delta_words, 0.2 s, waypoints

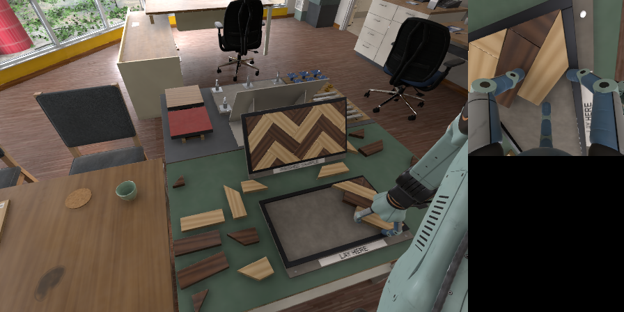R 471 685 356, 5 99 13, -49 14 -86, 77, tips 0 -47 147, 39 23 146, -40 24 146. Base. Camera 722, 0 72 69, 100 0 0

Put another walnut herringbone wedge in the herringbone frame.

R right 2 away 2 open 1t500501500i501500500m499500500 B500500500
